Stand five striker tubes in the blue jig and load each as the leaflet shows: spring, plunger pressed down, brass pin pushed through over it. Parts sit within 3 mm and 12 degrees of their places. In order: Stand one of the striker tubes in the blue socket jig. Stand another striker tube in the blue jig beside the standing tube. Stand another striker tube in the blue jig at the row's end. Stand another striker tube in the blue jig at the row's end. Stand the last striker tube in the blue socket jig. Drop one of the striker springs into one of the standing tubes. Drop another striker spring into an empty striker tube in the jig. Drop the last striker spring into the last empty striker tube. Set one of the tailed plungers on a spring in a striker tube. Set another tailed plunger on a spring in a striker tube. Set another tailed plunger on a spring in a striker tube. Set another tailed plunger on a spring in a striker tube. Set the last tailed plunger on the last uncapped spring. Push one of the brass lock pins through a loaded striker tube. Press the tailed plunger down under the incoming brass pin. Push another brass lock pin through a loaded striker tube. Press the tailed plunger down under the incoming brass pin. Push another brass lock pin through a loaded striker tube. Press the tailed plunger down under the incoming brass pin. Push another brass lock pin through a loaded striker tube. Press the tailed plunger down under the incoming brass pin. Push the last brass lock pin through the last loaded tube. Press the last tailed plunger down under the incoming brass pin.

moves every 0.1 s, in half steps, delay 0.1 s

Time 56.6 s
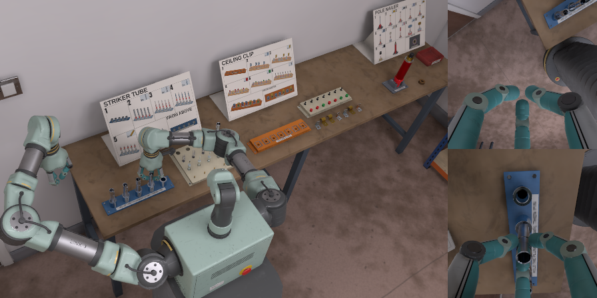C551 R472895522499600500500500400017t500485647i515509647m485509647e543842528 L404825464500600500585500553009t500513647i511494646m489494647e403780395

Ri505503500m495502500
Rt500496500i502501500m498501500
Rt500498500
hold
R503486499
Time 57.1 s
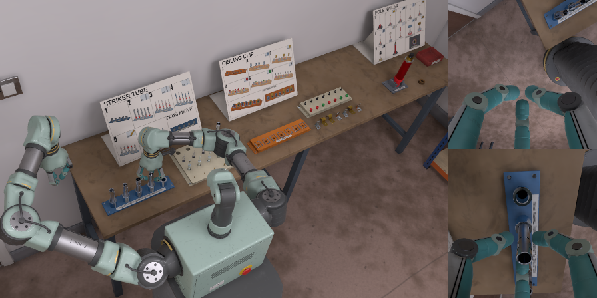C551 R472895522499600500500500400028t500478647i519511646m481511647e543842528 L404825464500600500585500553009t500513647i511494646m489494647e403780395

R503468499
R506440502
R508412505
R525406524e515440517
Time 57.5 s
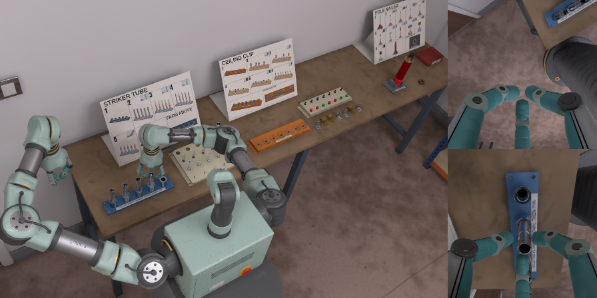C551 R472889522499600500500500400028t500478647i519511646m481511647e543839529 L403825464500600500585500553009t500513647i511494646m489494647e403780395

R552424553
R576456581500498500500
R590480596
R596492603
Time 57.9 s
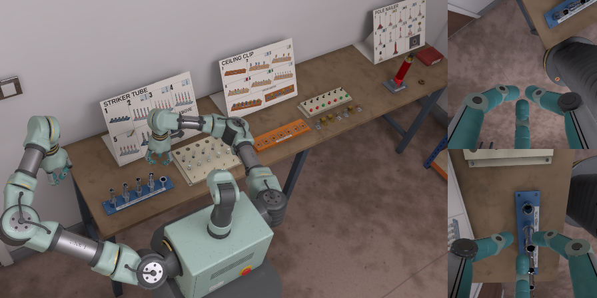C551 R479878530499600500500500400028t500478647i519511646m481511647e550830533 L403825464500600500585500553009t500513647i511494646m489494647e403780395

R596498603
R594500601500498500500
R595500600e561518506
R595500600501498498500
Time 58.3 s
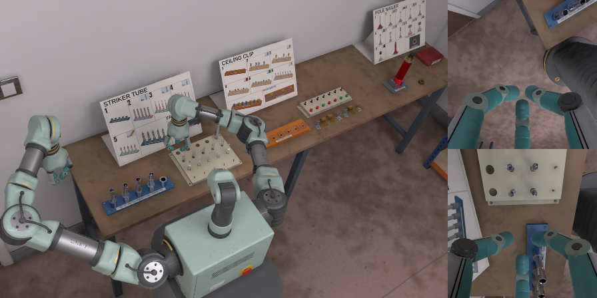C551 R498877551499600499501499400028t500478647i519511646m481511647e565830536 L404825464500600500585500553009t500513647i511494646m489494647e403780395

R597500601501498498500
R596500603
R595500600
R595498600501498498500
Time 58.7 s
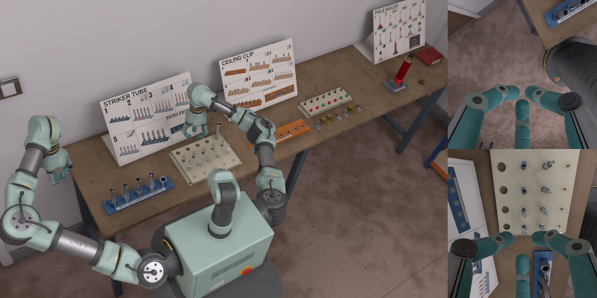C551 R514878570499600499502499400028t500478647i519511646m481511647e575832536 L404825464500600500585500553009t500513647i511494646m489494647e403780395

R595498600
R592502598
R588508595502498501500
R575524579
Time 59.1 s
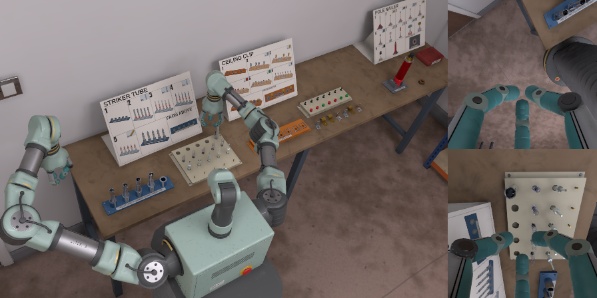C551 R529878586500600499503499400028t500478647i519511646m481511647e578832537 L404824464500600500585500553009t500513647i511494646m489494647e403780395

R552544553503498499500
R528560527
R511566509
R503564499
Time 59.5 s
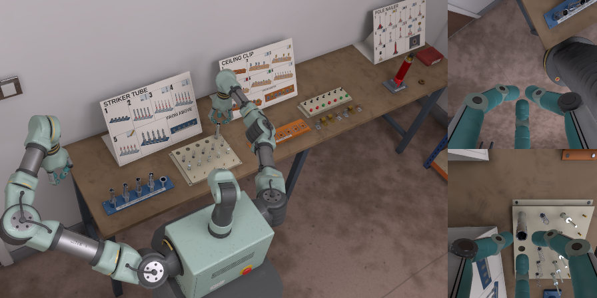C551 R540887598500600499504499400028t500478647i519511646m481511647e574833536 L404824465500600500585500553009t500513647i511494646m489494647e403780395

R502556497
R500540496
R500520496
hold
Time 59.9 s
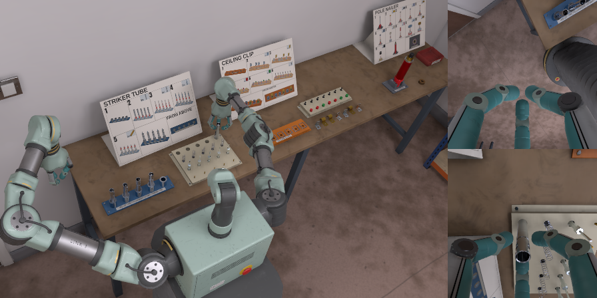C551 R540896598500600500504500400028t500478647i519511646m481511647e573838535 L404824464500600500585500553009t500513647i511494646m489494647e403780395

hold
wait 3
R502496494
R500496493
hold
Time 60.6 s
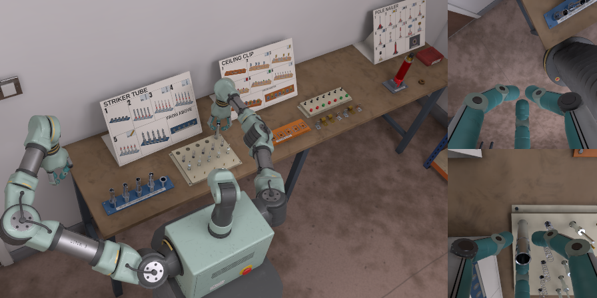C551 R539897598500600500504500400028t500478647i519511646m481511647e573838535 L404824464500600500585500553009t500513647i511494646m489494647e403780395

R502496494
hold
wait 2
Rt500505500i496498500m505497500
hold
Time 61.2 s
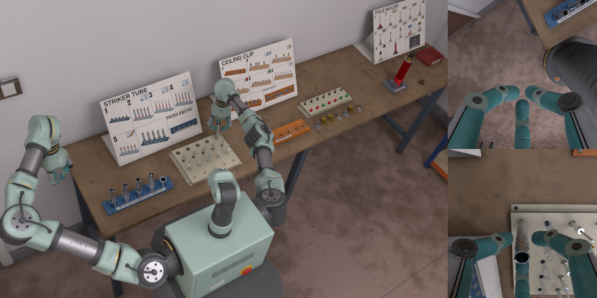C551 R539897598500600500504500400028t500478647i519511646m481511647e574839535 L404824464500600500585500553009t500513647i511494646m489494647e403780395

Rt500505500i496498500m505497500
Rt500505500i496498500m505497500
R500496496t500505500i496498500m505497500
Rt500500499i496497500m501500500
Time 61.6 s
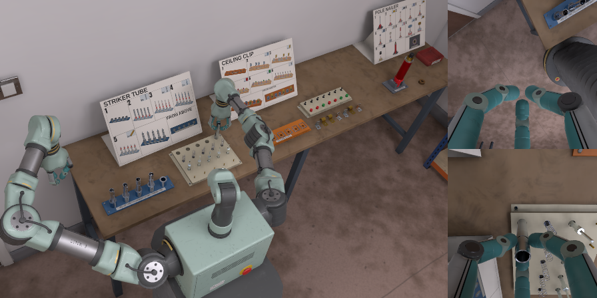C551 R539897598500600500504500400016t500484647i514509647m486508647e574839535 L404824464500600500585500553009t500513647i511494646m489494647e403780395

Rt500503498i497498498m505497497
Rt500508496i491495495m511494494
Rt500511495i489494493m514492492
Rt500510496m513492493
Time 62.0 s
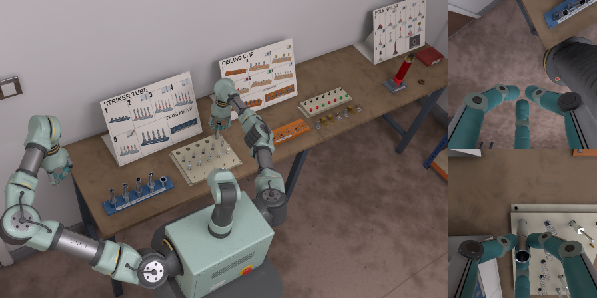C551 R539897598500600500504500400014t500485646i513507646m487507647e574839535 L404825464500600500585500553009t500513647i511494646m489494647e403780395

R503488495
R503472495
R503446495
R500422496
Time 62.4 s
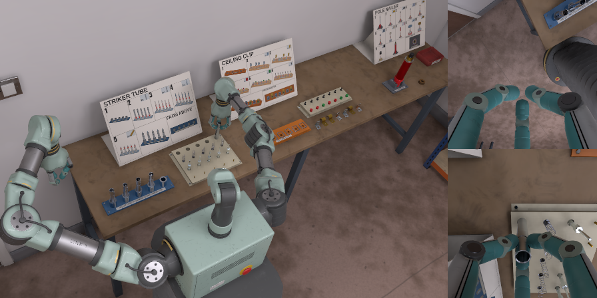C551 R539894598500600500504500400013t500486646i513507646m488507647e574838535 L404825465500600500585500553009t500513647i511494646m489494647e403780395

R492410483i488494494
R473414461t500511495i487493493m515491491
R451434435t500512494i485492492m516490490
R434464414t500513493i484492491m517489489
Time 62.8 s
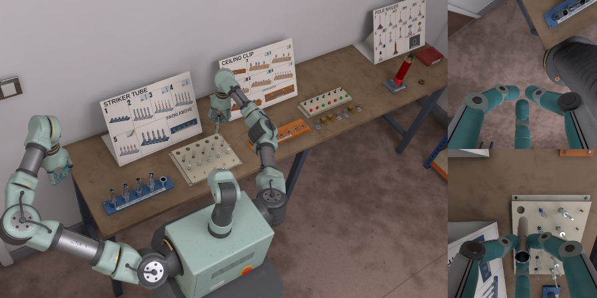C551 R537880594500600500504500400013t500486646i513507646m488507647e577833536 L404824464500600500585500553009t500513647i511494646m489494647e403780395

R424486401
R420500396t500512494
R418502395
R418502395
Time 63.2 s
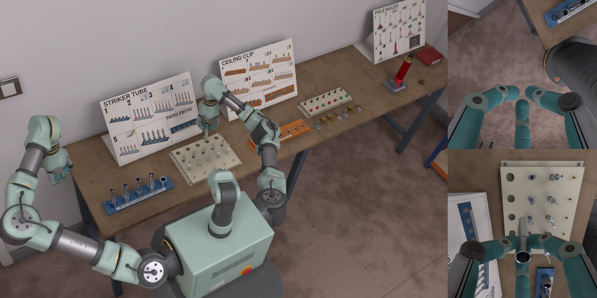C551 R523878577500600501504501400012t500487646i513507646m487507647e579834536 L404824464500600500585500553009t500513647i511494646m489494647e403780395

R418502395
R420500396
R420500396
R419500397
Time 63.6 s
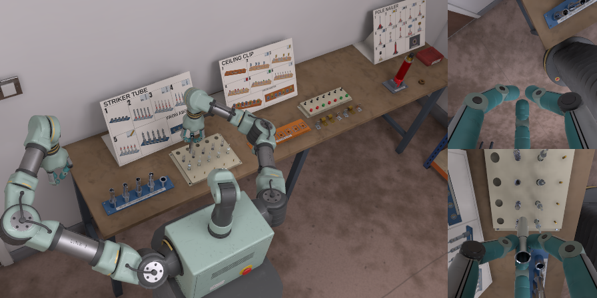C551 R509878559500600501504501400012t500487646i513507646m487507647e575834536 L404825464500600500585500553009t500513647i511494646m489494647e403780395

R417502396
R419500397
R424502401
R429506407
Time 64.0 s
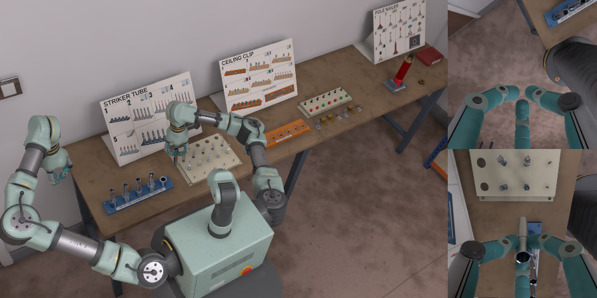C551 R494879541500600500504500400012t500487646i513507646m487507647e565832536 L404825464500600500585500553009t500513647i511494646m489494647e403780395

R444516425
R466526454
R485528479m518491489
R499518494
